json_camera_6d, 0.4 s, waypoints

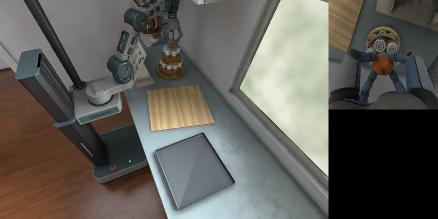R 53 -489 1163, 2 63 78, 14 -77 62, 51, tips 0 -35 156, 35 0 157, 0 35 157, -35 0 157. Base. Camera 1683, -2 -63 -78
{"arm": {"position": [0.053, -0.489, 1.163], "rotation": [-0.990, -0.098, 0.100, 0.139, -0.772, 0.621], "gripper": 0.051, "thumb": [0.000, -0.035, 0.156], "index": [0.035, 0.000, 0.157], "middle": [0.000, 0.035, 0.157], "ring": [-0.035, 0.000, 0.157]}, "base": [0.000, 0.000, 0.000]}

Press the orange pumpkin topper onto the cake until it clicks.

{"arm": {"position": [0.053, -0.484, 1.169], "rotation": [-0.990, -0.098, 0.102, 0.140, -0.771, 0.621], "gripper": 0.036, "thumb": [0.000, -0.016, 0.149], "index": [0.006, 0.000, 0.144], "middle": [0.000, 0.006, 0.143], "ring": [-0.006, 0.000, 0.143]}, "base": [0.000, 0.000, 0.000]}
